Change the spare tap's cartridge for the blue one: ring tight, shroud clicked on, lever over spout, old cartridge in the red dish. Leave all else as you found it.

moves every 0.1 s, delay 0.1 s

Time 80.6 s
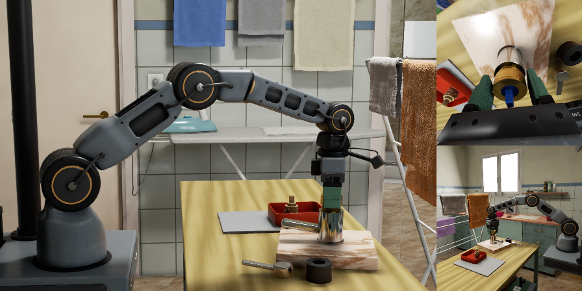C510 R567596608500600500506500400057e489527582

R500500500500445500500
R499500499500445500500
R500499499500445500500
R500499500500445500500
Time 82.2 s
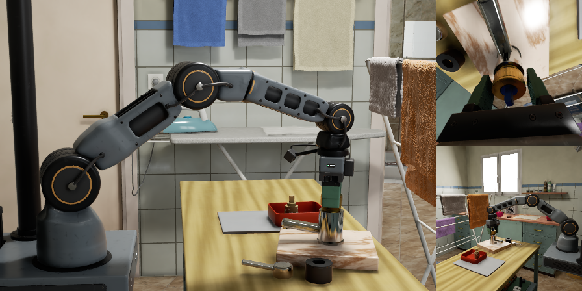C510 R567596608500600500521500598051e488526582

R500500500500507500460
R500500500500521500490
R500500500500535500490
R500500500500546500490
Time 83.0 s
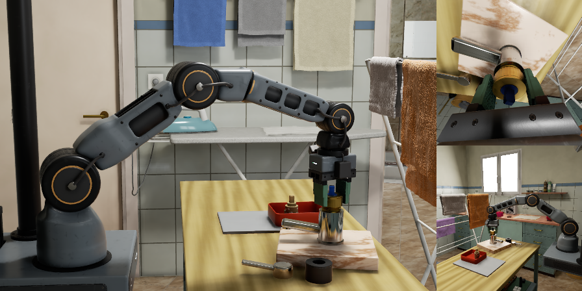C510 R567596608500600500597500526049e488526582

R500500500500556500500
R500500500500556500500
R500500500500556500500
R500500500500555500500
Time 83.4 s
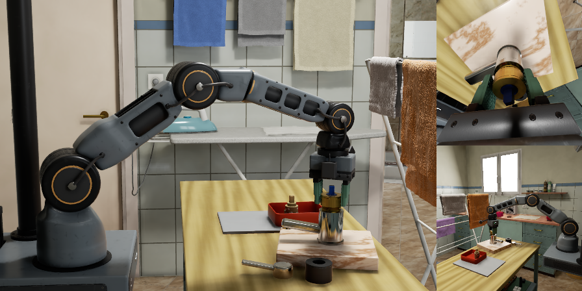C510 R567596608500600500584500446049e488526582

R500500500500555500500
R500500500500556500500
R500500500500556500500
R500500500500556500500
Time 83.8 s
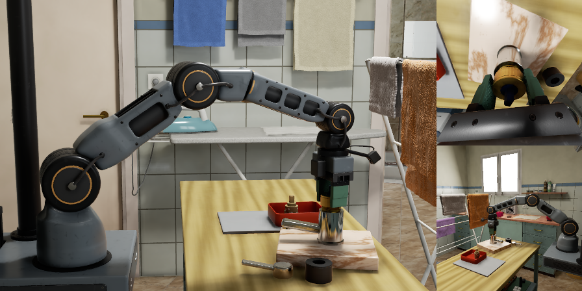C510 R567596608500600500517500401049e488526582

R500500500500556500500
R500500500500555500500
R500500500500555500500
R500500500500556500500
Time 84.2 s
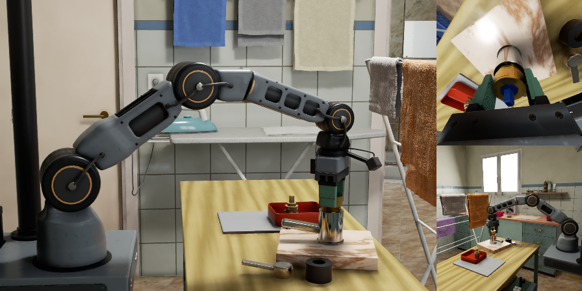C510 R567596608500600500439500421049e488526582

R500500500500556500500
R500500500500556500500
R500500500500556500500
R500500500500555500500
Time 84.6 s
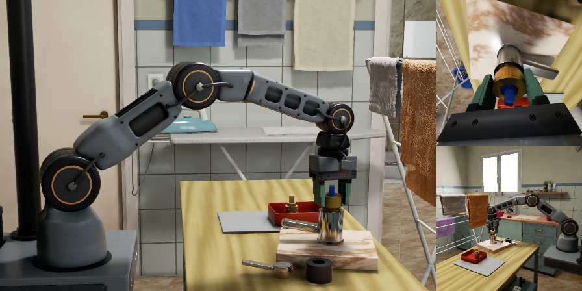C510 R567596608500600500400500492049e488526582

R500500500500554500500
R500500500500550500500
R500500500500543500500
R500500500500525500500
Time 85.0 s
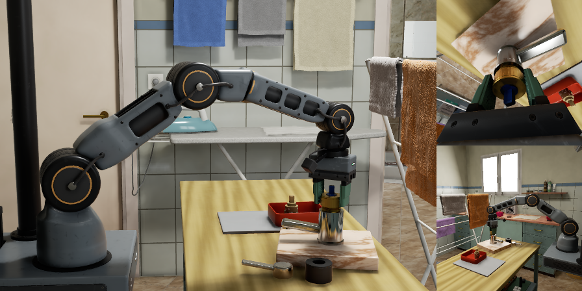C510 R567596608500600500421500561049e488526582

R500500500500509500500
hold
hold
R500500500500498500510
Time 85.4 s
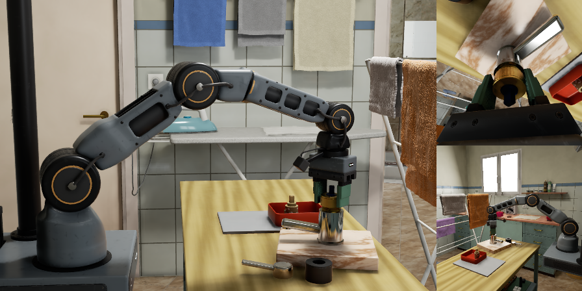C510 R567596608500600500426500567049e488526582

R500500500500497500508
R500500500500495500500
R500500500500492500500
R500500500500480500500
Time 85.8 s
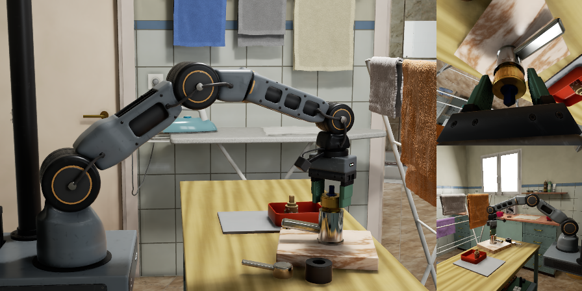C510 R567596608500600500421500561059e488526582

R500500500500466500500
R500500500500455500500
R500500500500448500500
R500500500500445500500
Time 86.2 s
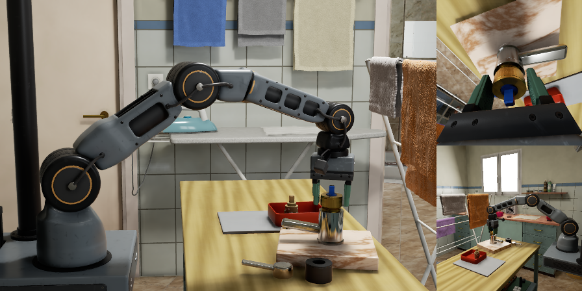C510 R567596608500600500400500503057e488526582

R500500500500445500500
R500500500500445500500
R500500500500444500500
R500500500500444500500
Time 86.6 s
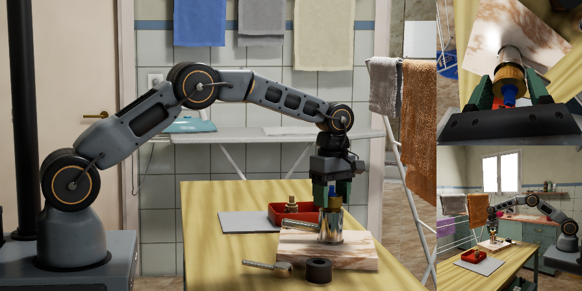C510 R567596608500600500430500428057e488526582

R500500500500445500500
R500500500500445500500
R500499500500445500500
R500499500500445500500
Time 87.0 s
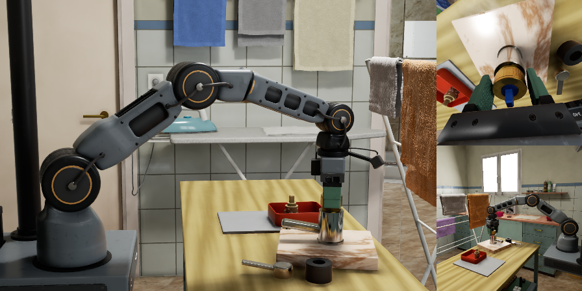C510 R567596608500600500505500400057e488526582

R500500499500445500500
R500500499500444500500
R500500500500444500500
R500500500500445500500
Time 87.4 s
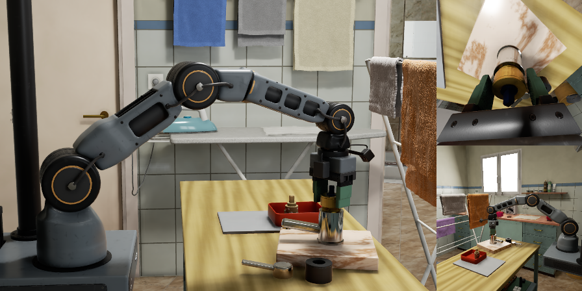C510 R567596608500600500577500436057e488526582

R500500500500445500500
R500500500500445500500
R500500500500444500500
R500500500500445499500
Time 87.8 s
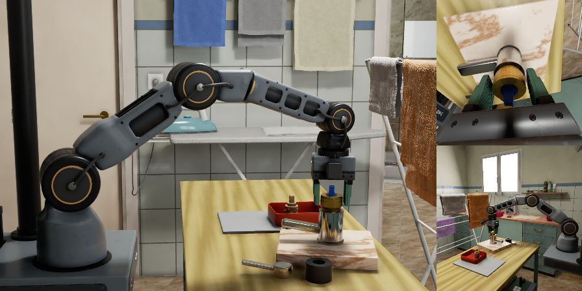C510 R567596608499600500599500514057e489527582

R500500500500445499500
R500500500500445500500
R500500500500446500500
R500500500500451500500
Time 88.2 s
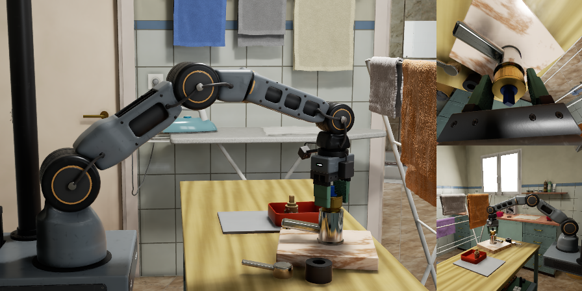C510 R567596608500600500558500581057e489527582

R499500500500459500460
R500500500500475500460
R500500500500490500460
R500500500500500500500
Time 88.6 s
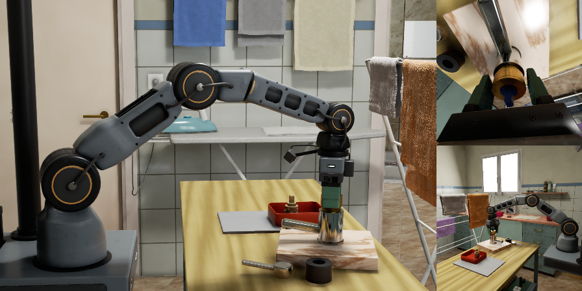C510 R567596608500600500521500598050e489526582

R500500500500507500460
R500500500500521500490
R500500500500535500490
R500500500500546500490
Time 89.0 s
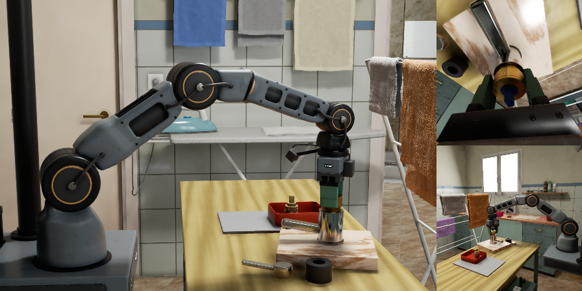C510 R566596608500600500548500588049e489526582

R500500500500553500500
R500500500500556500500
R500500500500555500500
R500500500500555500500
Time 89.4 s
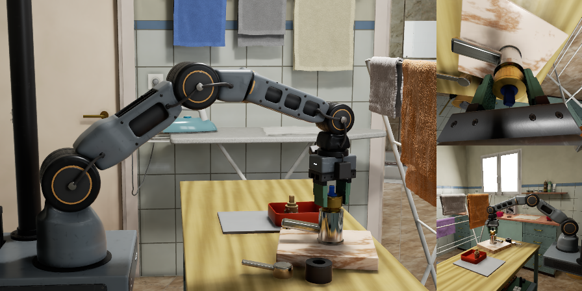C510 R567596608500600500597500526049e488526582

R500500500500556500500
R500500500500556500500
R500500500500556500500
R500500500500556500500
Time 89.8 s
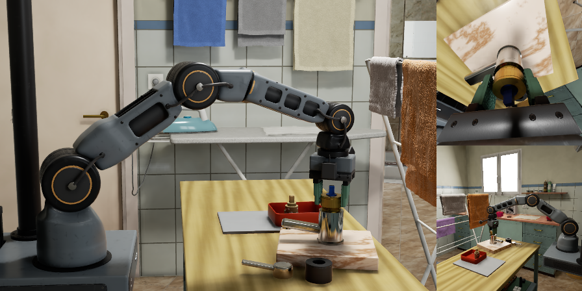C510 R567596608500600500584500446049e488526582

R500500500500555500500
R500500500500555500500
R500500500500556500500
R500500500500556500500
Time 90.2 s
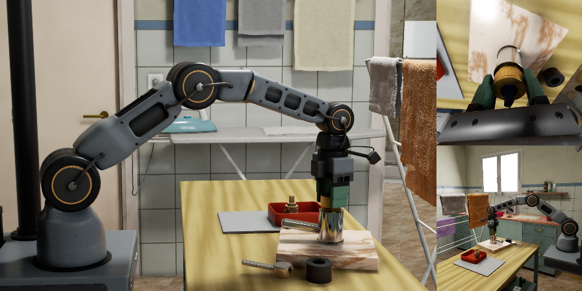C510 R567596608500600500517500401049e488526582

R500500500500556500500
R500500500500555500500
R500500500500555500500
R500500500500556500500
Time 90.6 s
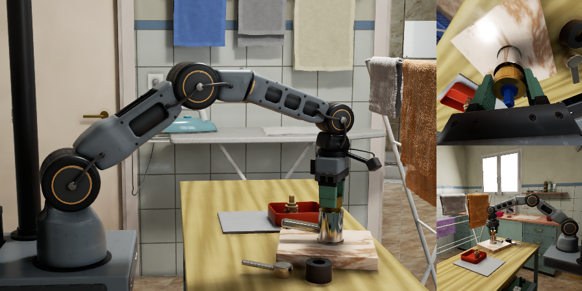C510 R567596608500600500439500421049e488526582

R500500500500556500500
R500500500500555500500
R500500500500555500500
R500500500500556500500
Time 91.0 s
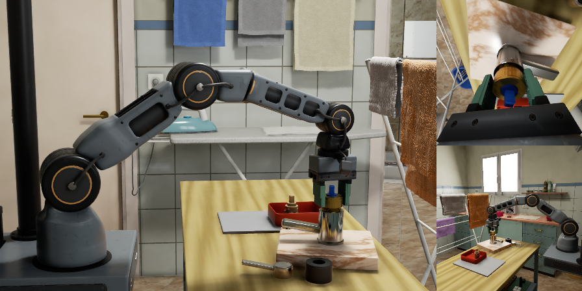C510 R567596608500600500400500491049e489526582

R500500500500555500500
R500500500500550500500
R500500500500543500500
R500500500500525500500
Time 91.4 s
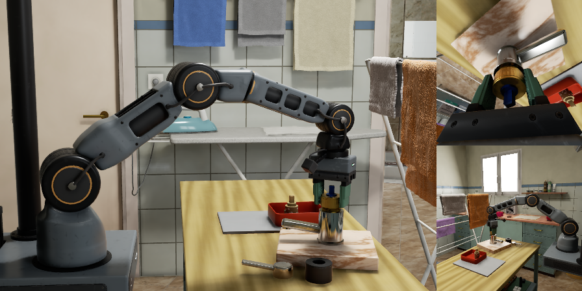C510 R567596608500600500421500561049e489527582

R500500500500509500500
hold
hold
R500500500500498500510
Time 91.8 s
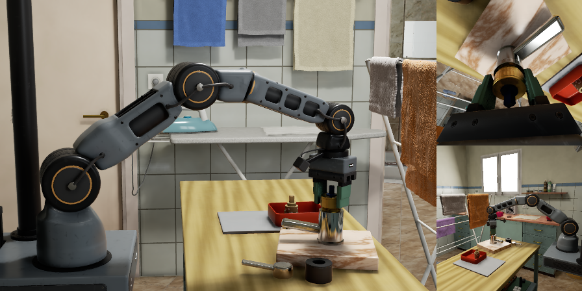C510 R567596608500600500426500567049e489527582

R500500500500497500508
R500500500500495500500
R500500500500492500500
R500500500500480500500
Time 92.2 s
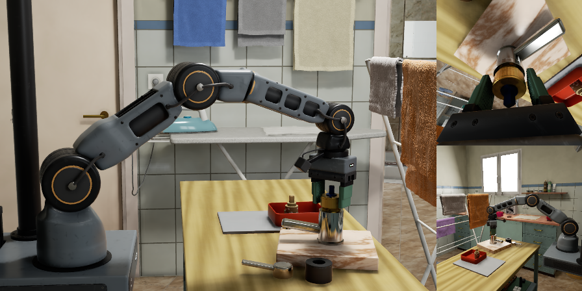C510 R567596608500600500421500561057e489527582

R500500500500466500500
R500500500501455500500
R500500500501448500500
R500500500500445500500
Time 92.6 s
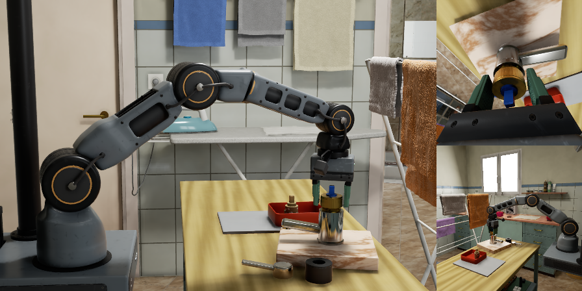C510 R567596608500600500400500503057e489526582

R500500500500445500500
R500500500500445500500
R500499500500445500500
R500499500500445500500
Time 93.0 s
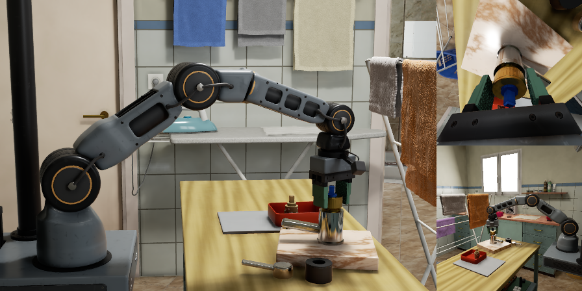C510 R567596608500600500430500428057e489527582

R500500500500445500500
R500501500500445500500
R500500500500444500500
R500500500500445500500
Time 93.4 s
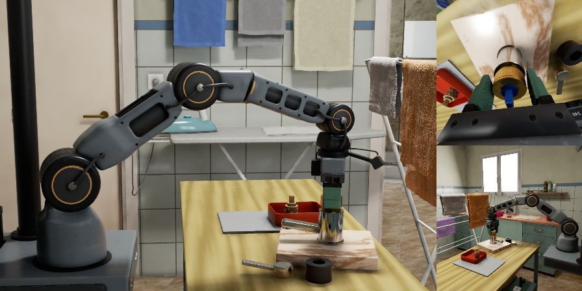C510 R567596608500600500505500400057e489527582

R500500500500445500500
R500500500500444500500
R500500500500444500500
R500500500500445500500
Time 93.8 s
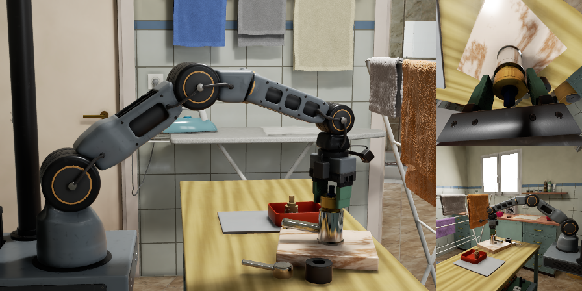C510 R567596608500600500577500437057e489527582

R500500499500445500500
R500500500500445500500
R500499500500445500500
R500499500500444500500
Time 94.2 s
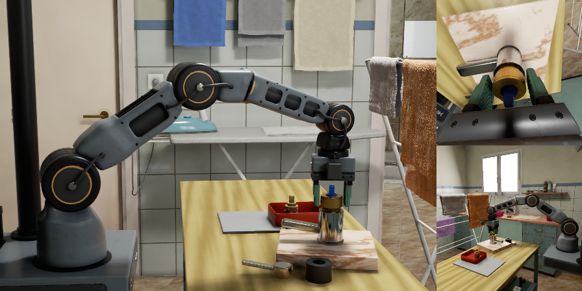C510 R567596608500600500599500514057e489527582

R500500500501445500500
R500500500501445500500
R500500500500446500500
R500500499500451500500
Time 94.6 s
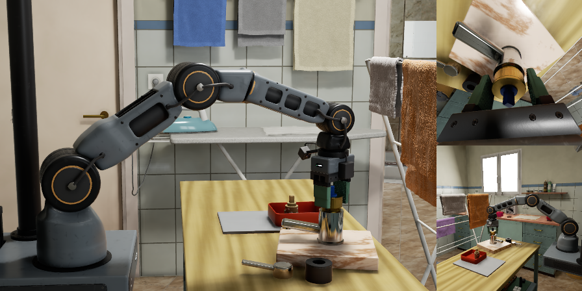C510 R567596608500600500558500582057e489527582

R500500500500459500460
R500500500500475500460
R500500500500490499460
R500500500500500499460
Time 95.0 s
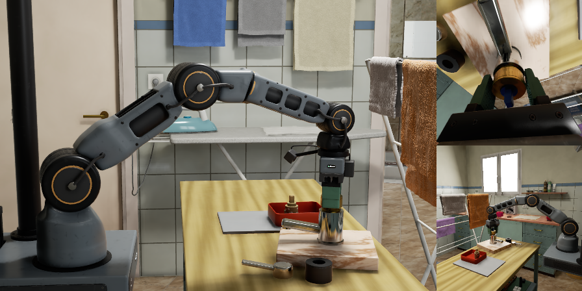C510 R567596608500600500521500598049e489527582

R500500500500506500490
R500500500500516500490
R500500500500526500490
R500500500500539500500
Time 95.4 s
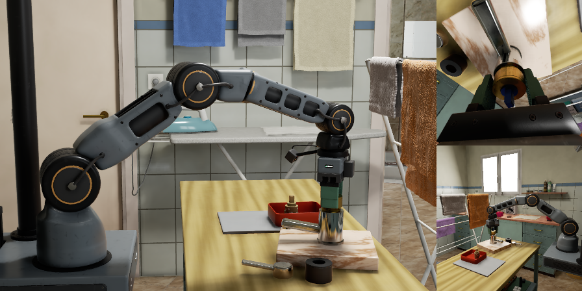C510 R567596608500600500542500591049e488526582

R500501500500548500500
R500501500500552500500
R500501500500553500500
R500501500500553500500
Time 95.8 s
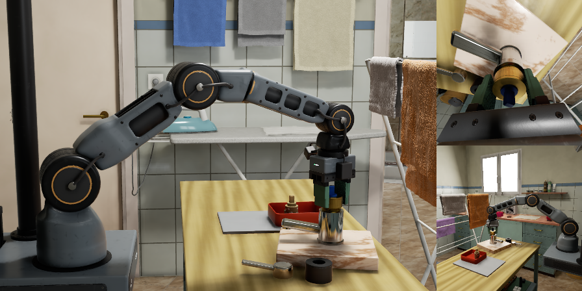C510 R567596608500600500593500538049e489526582

R500502500500553500500
R500502500500553500500
R500502500500553500500
R500502500500553500500
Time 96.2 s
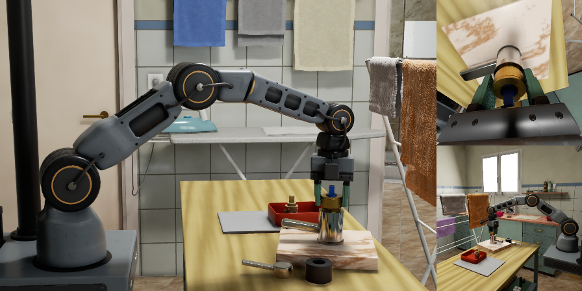C510 R567596608500600500592500461049e489527582

R500502500500553500500
R500503500500553500500
R500503500500553500500
R500503500500553500500
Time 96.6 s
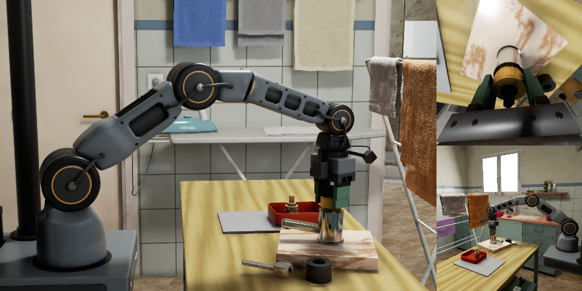C510 R567596608500600500537500407049e489527582

R500503500500553500500
R500503500500553500500
R500504500500553500500
R500504500500553500500
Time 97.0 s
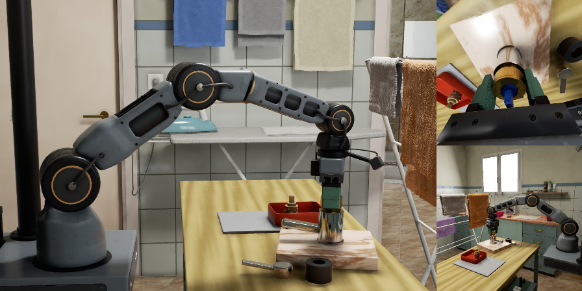C510 R567596608500600500460500408049e489527582

R500504500500553500500
R500504500500553500500
R500504500500553500500
R500505500500553500500
